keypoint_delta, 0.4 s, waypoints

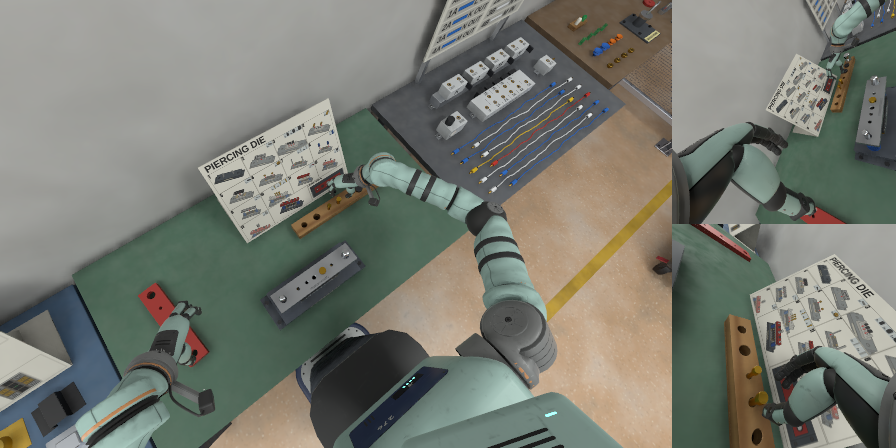R 88 899 449, -1 100 0, -97 -1 23, 30, tips 12 18 105, 20 61 106, 6 61 106. L -208 613 15, 0 100 0, 12 0 -99, 67, tips 13 0 104, 20 -79 105, 5 -79 105. Base. Camera 1844, 8 93 36, 100 -8 0

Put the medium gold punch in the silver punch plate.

R497504500497500501505500499t500500500i500499500m500499500 L500500501500501495499501504t500501500i500499500m500500500 B500500500
